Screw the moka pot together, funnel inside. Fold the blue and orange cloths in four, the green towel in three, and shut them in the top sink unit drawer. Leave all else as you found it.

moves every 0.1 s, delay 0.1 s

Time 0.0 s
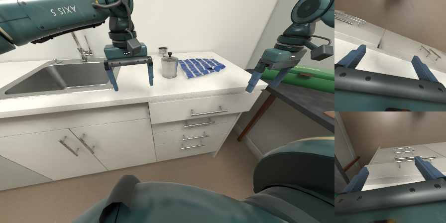C542 R586554342499600500405499470110e620508275 L470552340500600499405500469110e420508285 E482542

hold
R500499500 L500499500
R500495500e500495500 L500495500e500495500
R500490500e500489500 L500490500e500489500
R500485500e500484500 L500485500e500484500
R500481500e500481500 L500481500e500481500
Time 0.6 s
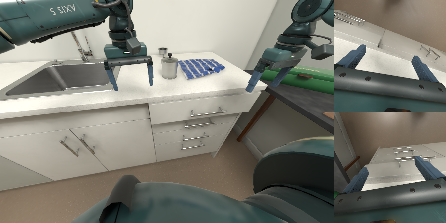C542 R587554342499600500405499470110e620508275 L470551340500600499405500469110e420508285 E482543

R500476500e500478500 L500476500e501478500
R500472500e499476500 L500472500e502476500
R500475500e499477500 L500475500e501478500
R500479500e500479500 L500479500e500479500
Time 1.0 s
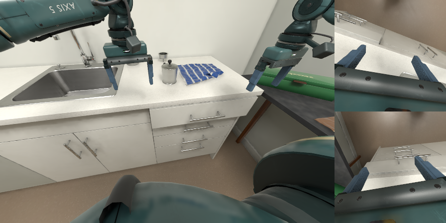C542 R587553342499600500405499470110e620507275 L470550340500600499405500469110e420507285 E482542

R500481500e500479500 L500481500e500479500
R500480500e500479500 L500480500e500479500
R500478500e500479500 L500479500e500479500
R500479500e500479500 L500479500e500479500
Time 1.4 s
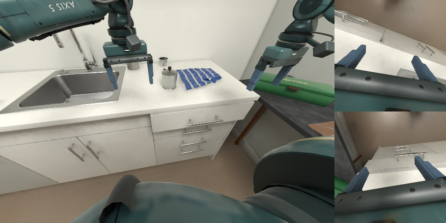C542 R587553342499600500405499470110e620506275 L471550340500600499405500469110e420506285 E482542

R500481500e500480500 L500481500e499480500
R500480500e500480500 L500480500e499480500
R500478500e500479500 L500478500e500479500
R500480500e500480500 L500479500e500479500
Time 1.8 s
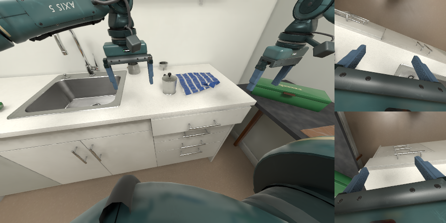C542 R587552342499600500405499470110e620507275 L471550340500600499405500469110e420507285 E482542

R500480500e500480500 L500480500e500479500
R500480500e500479500 L500480500e500479500
R500479500e500478500 L500479500e500479500
R500480500e500479500 L500480500e499480500
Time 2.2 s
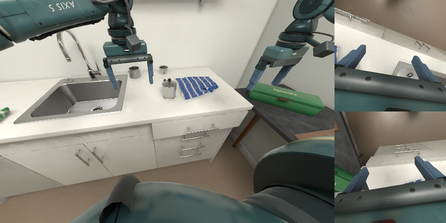C542 R587553342499600500405499470110e620506275 L471550340500600499405500469110e420506285 E482542

R500479500e500479500 L500479500e500479500
R500479500e500480500 L500480500e500479500
R500479500e500480500 L500479500e500480500
R500480500e500480500 L500480500e500480500
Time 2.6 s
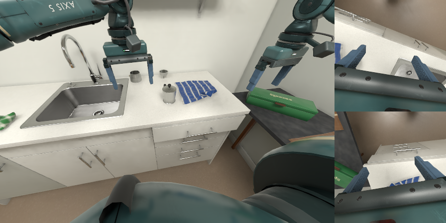C542 R587553342499600500405499470110e620507275 L471550340500600499405500469110e420507285 E482542

R500481500e500480500 L500481500e500480500
R500484500e501482500 L500483500e499481500
R500488500e502486500 L500488500e498485501
R500493500e501492500 L500494500e498491501
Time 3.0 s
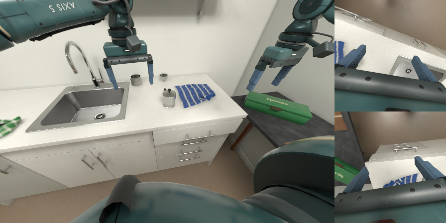C542 R587553342499600500405499470110e620507275 L471550340500600499405500469110e420507285 E482542

hold
hold
hold
hold
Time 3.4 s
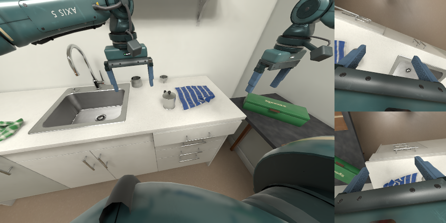C542 R587555342499600500405499470110e620508275 L470552340500600499405500469110e420508285 E482542

L500499500
B501500502
B504498509
B508496520
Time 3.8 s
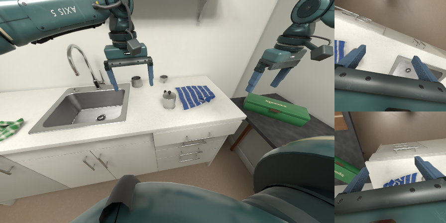C542 R587554342499600500405499470110e620508274 L470552340500600499405500469110e420508286 E482542

B512494531
B517493542
B521491552
B525490560
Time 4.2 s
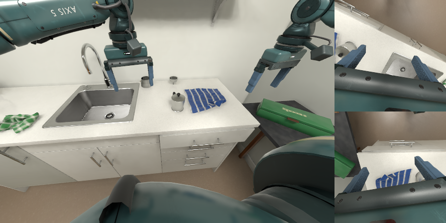C542 R587554342499600500405499470110e621508271 L470552340500600499405500469110e421508286 E482542

B528489567
B530488573
B531487577
B532487579
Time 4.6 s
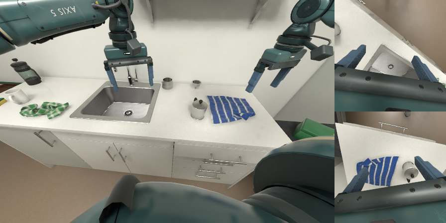C542 R587554342499600500405499470110e621508270 L470552340500600499405500469110e421508286 E482542

B533487581
B533487579
R499500500 B532487577
B530488572
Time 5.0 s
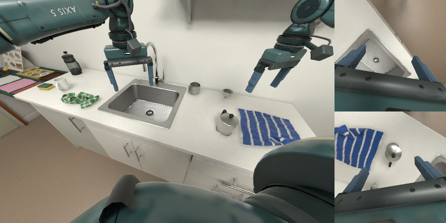C542 R587554342499600500405499470110e621508270 L470552340500600499405500469110e421508286 E482542

B527489568
B524490560
B521492551
B517493542
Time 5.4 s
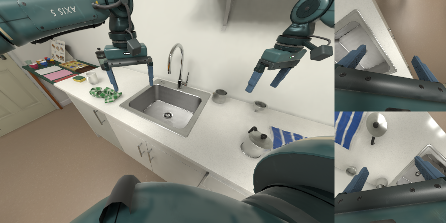C542 R586554342499600499405499470110e620508275 L471552340500600499405500469110e420508285 E482543

B513494532
B508496521
B504498510
hold
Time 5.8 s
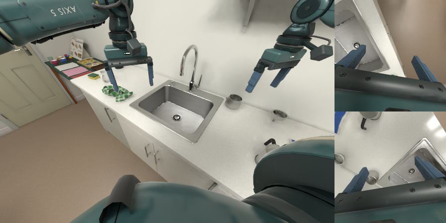C542 R586554341499600500405499470110e620508274 L470552340500600499405500469110e420508285 E482543

hold
hold
hold
hold
E495500
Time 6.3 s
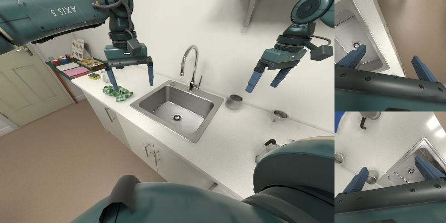C542 R586554342499600500405499470110e620508275 L471552340500600499405500469110e420508285 E482542

E475498
E444496
E410493
E384491
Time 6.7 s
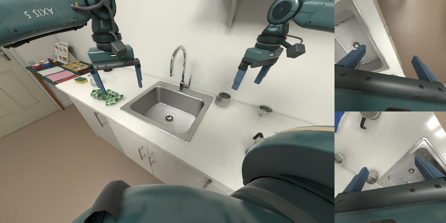C542 R576554349499600500408499461110e616508285 L461552337500600499408500461110e415508278 E477542

E372491
E376491
E397493
E432495
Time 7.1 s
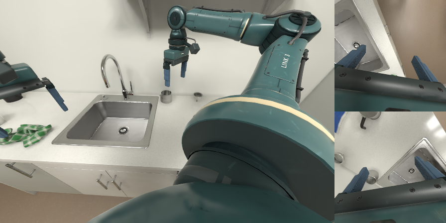C540 R500555371499600499443499418110e568509339 L410553299501600499443500418110e403509225 E445540

hold
hold
hold
hold
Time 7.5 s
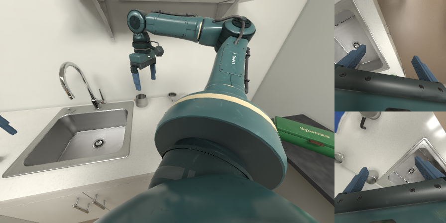C539 R476556369500600499458499409110e548509349 L399553282501600499458500409110e405509208 E435539

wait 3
R500500501
R499500503501500501500
R498501507503500502500
R497501511506500503500
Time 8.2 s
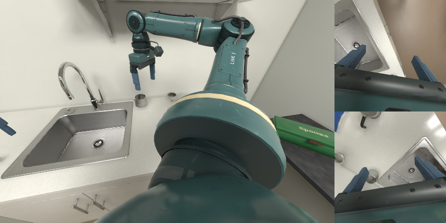C539 R475556370499600500458500409110e548509349 L399553282501600500459500409110e405509208 E435539

R496501515508500504500e503499498
R494500520510500505500e504498497
R493499524512500506500e504500498
R492498528514499507500e506501498
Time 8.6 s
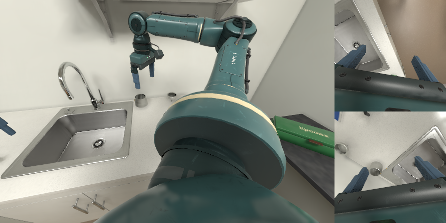C539 R473556377493599513458509410110e549509348 L399553282501600500459500409110e405509208 E435539

R492496532517498508500e507502498
R491493534519497508500e507503498
R490489536520496509500e506503498
R490485538522494509500e508503497
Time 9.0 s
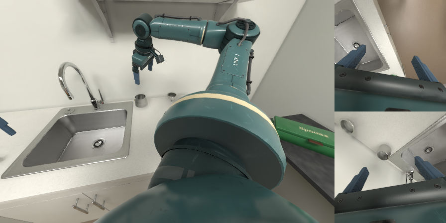C539 R469554391481591537459526413110e551510348 L399553282501600500459500409110e405509208 E435539

R490480537525492509500e509503496
R489476535526491508500e511504496
R487473531527489507500
R486470527528487507500
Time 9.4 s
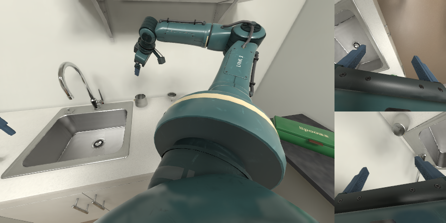C539 R465545406464569562465552422110e555512346 L399553282501600500459500409110e405509208 E435539

R485467520530484506500
R484466512531482504500
R483467503532480501500
R482469495533478498500
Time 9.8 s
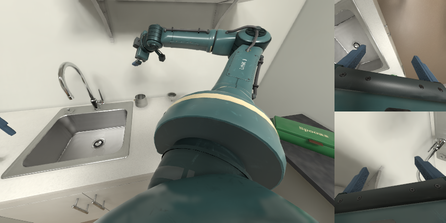C539 R458531413443535574477580444110e559514345 L399553282501600500459500409110e405509208 E435539

R482469488536477494500
R484468483542477489500e509512498
R487469479547478484500e509512498
R490475475551480481500e508511498
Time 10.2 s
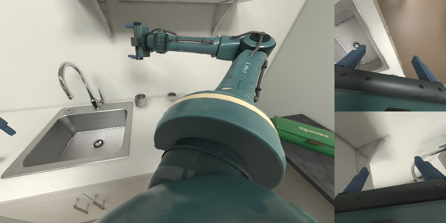C539 R451518408421504561500600493110e563517343 L399553282501600499459500409110e405509208 E435539

R492484472552481479500e507510498
R493495470553482477500
R495506470552483476500
R498518471552483475500
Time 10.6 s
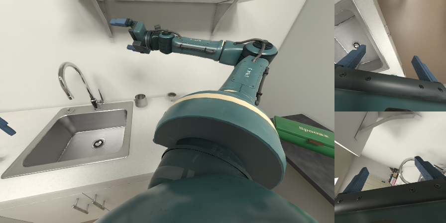C539 R448513397408494538519579559110e566522343 L399553282501600500459500409110e405509208 E435539

R502527474550483475500
R506535479549483474500
R511542486547484473500e504510499
R515546492545484472500e503513500
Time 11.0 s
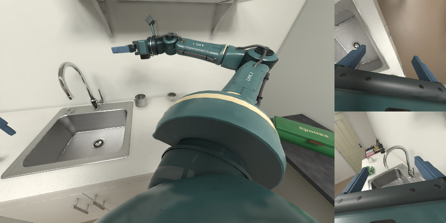C539 R449526385402515512512499599110e568526342 L399553282501600500459500409110e405509208 E435539

R520549498543483471500e503513500
R525550504539483471500e502510500
R529548510537484470500e502510500
R533545515534485470500e500509501
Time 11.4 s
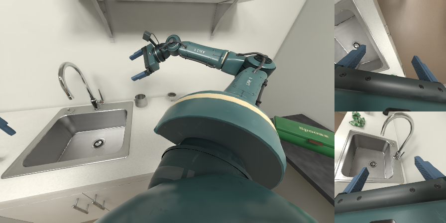C539 R459546385413549507475444579110e570531342 L399553282501600500459500409110e405509208 E435539

R536541518530486470500e501507500
R539537520526487470500e501507500
R540532521523488471500e500509501
R541527521520489472500e500509501
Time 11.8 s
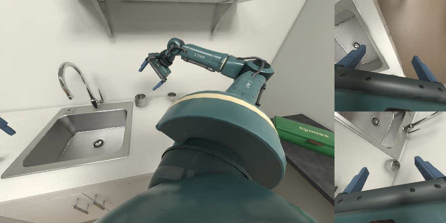C539 R475563393438576518435437542110e570535341 L399553282501600500459500409110e405509208 E435539

R540521520517490473500e501507500
R539516519514491474500e500507501
R537512517512493476500e500507501
R534509516510494478500e499506502
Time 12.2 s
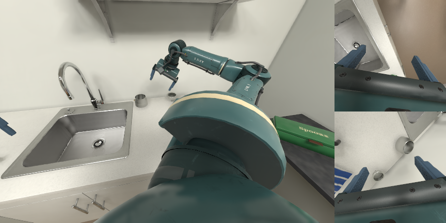C539 R492571401467589531410460518110e570538342 L399553282501600499459500409110e405509208 E435539

R531506513508495480500e500503501
R528504511506496483500e500503501
R524502509505497485500e499504501 Le500500500
R520501507504498487500e498505501
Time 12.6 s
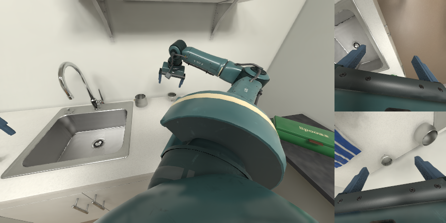C539 R505573407489591540401485507110e570540342 L399553282501600500459500409110e405509208 E435539

R515500505503499490500e499502501
R512500504502499493500e499503500
R508500502501499495500e500502500
R504500501
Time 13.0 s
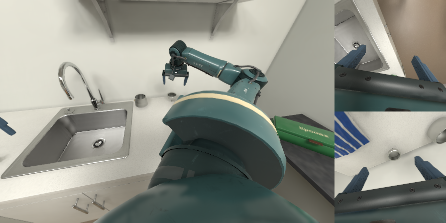C539 R511574409501590543400498505110e570542342 L399553282501600500459500409110e405510208 E435539

hold
hold
R499505510500500500494
R499512522
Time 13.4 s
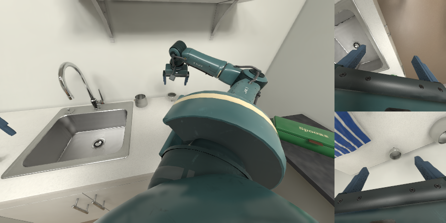C539 R512574409502590543400500504110e570542342 L399553282501600499459500409110e405509208 E435539

R499521532
R499527536
R498533537
R498536536
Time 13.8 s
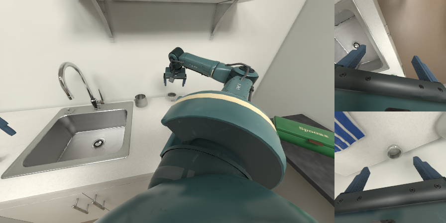C539 R511583423502590543400500504104e565541346 L399553282501600500459500409110e405509208 E435539

R498538534
R499538530501501500500
R500533524
R500526518
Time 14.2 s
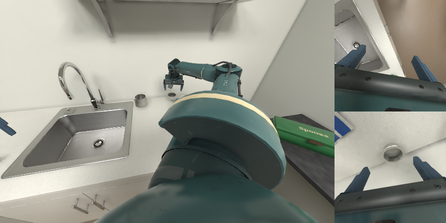C539 R511600437502590543400500505104e555540352 L399553282501600500459500409110e405509208 E435539

R499514510
hold
R500500500
hold
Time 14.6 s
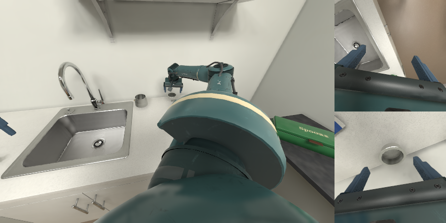C539 R510605440502590543400500505104e550541355 L399553282501600500459500409110e405509208 E435539

R500501501
R498508505
R497515508
R497521511
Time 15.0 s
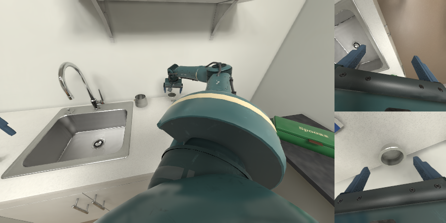C539 R510606441502590544400500505104e549541355 L399553282501600500459500409110e405509208 E435539

R498522512
R498518510
R499512507
R500506503
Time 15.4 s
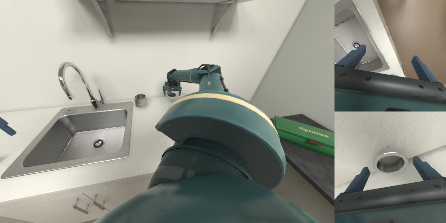C539 R509615446502590543400500505104e542543358 L399553282501600499459500409110e405509208 E435539

hold
hold
R500499500500500500496
hold
R500500500500500500496
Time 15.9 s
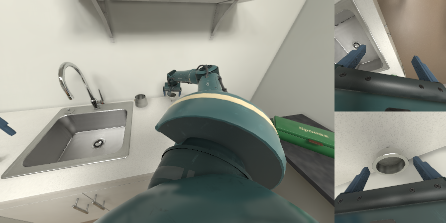C539 R509616446502590544400500505101e540543358 L399553282501600500459500409110e405509208 E435539

hold
R500500500500500500496
hold
R500500500500500500496
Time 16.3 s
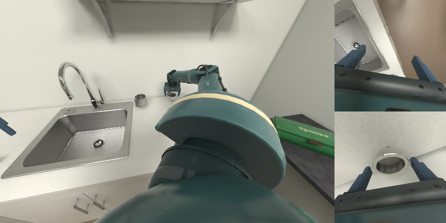C539 R509616446502590544400500505093e540543358 L399553282501600499459500409110e405509208 E435539

hold
R500500500500500500496
hold
R500500500500500500496
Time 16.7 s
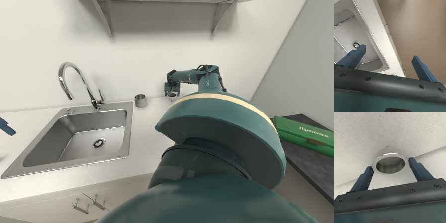C539 R509616446502590544400500505085e540543358 L399553282501600499459500409110e405509208 E435539

hold
R500500500500500500496
hold
R500498500500500500496
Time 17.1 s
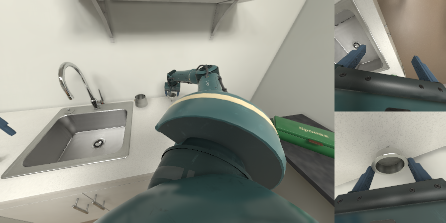C539 R509616446502590544400500505080e540543358 L399553282501600499459500409110e405509208 E435539

R498491500500499500500
R496482499
R488474497500496500500
R480471496500494500500
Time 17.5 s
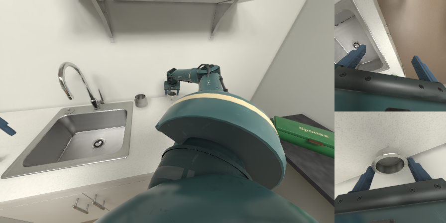C539 R509614446502590544400500504080e541543358 L399553282501600499459500409110e405509208 E435539

R469472495500491500500
R460474494500488500500
R455477493500486499500
R454479492500487500500
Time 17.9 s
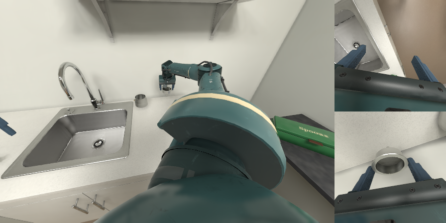C539 R496600444496590543400500491080e540541358 L399553282501600499459500409110e405509208 E435539

R453484492500487500500
R453490492500487500500e477495504 Le500500501
R451496492500487500500e473495504
R451499492501488500500
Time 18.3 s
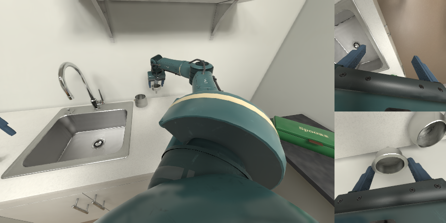C539 R479594441489590542403500474080e531540360 L399553282501600499459500409110e405509208 E435539

R452502491500488500500
R455502492500489500500
R463502494500491500500
R472502495500493501500
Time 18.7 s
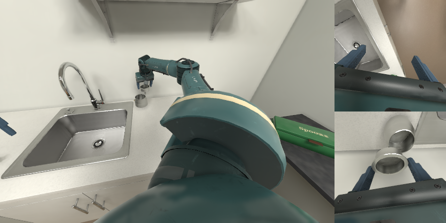C539 R458594438482590539410500457080e518540361 L399553282501600499459500409110e405510208 E435539

R485501497500496501500
R495500499
hold
hold
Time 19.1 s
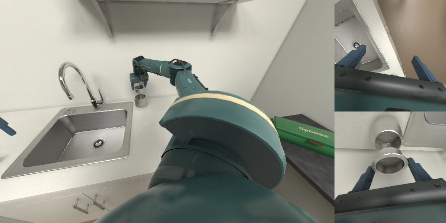C539 R448594436478590537414500449080e513540361 L399553282501600499459500409110e405510208 E435539

R500507499
R500514499
R500521499
R499525499
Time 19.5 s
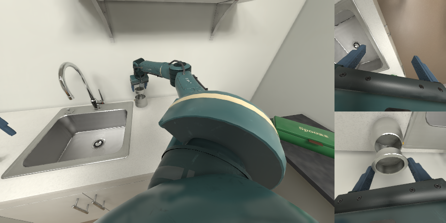C539 R448598435478590537414500450080e513541361 L399553282501600500459500409110e405510208 E435539

R500526499
R500523500
R500517500
R500511500500500500530
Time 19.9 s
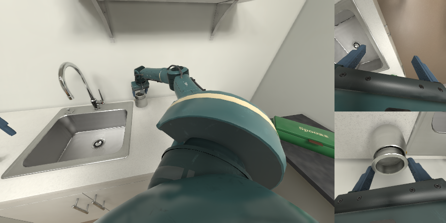C539 R448609435478590537414500450080e511545361 L399553282501600499459500409110e405509208 E435539

R500505500
hold
hold
hold
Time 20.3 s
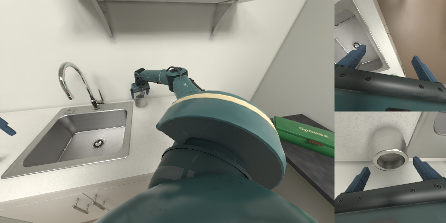C539 R448611435478590537414500450108e511546361 L399553282501600500459500409110e405510208 E435539

hold
R500501500
R500506500
R499511501
R499517503
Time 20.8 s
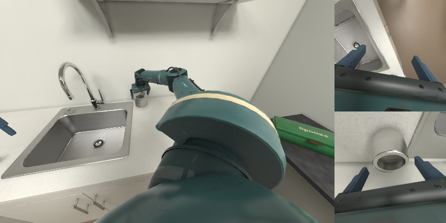C539 R448613435478590537414500450110e510547361 L399553282501600500459500409110e405510208 E435539

R499520503
R499519502
R499514502
R500508501
